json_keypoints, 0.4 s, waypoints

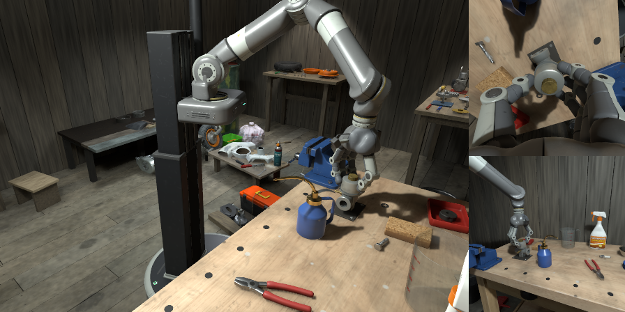R 600 -238 105, 0 1 -100, -61 79 0, 54, tips 0 -35 175, 30 27 176, 0 42 179, -30 28 176. Camera 501 -1148 558, -26 87 -41, 96 29 1
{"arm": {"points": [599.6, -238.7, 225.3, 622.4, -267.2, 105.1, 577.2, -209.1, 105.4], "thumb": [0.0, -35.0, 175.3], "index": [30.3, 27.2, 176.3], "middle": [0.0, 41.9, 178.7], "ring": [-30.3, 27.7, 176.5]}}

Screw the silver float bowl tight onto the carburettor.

{"arm": {"points": [599.7, -237.9, 225.1, 630.5, -266.7, 105.0, 568.9, -207.8, 105.2], "thumb": [0.0, -42.9, 175.3], "index": [30.3, 37.3, 176.8], "middle": [0.0, 48.8, 178.6], "ring": [-30.3, 37.4, 176.9]}}
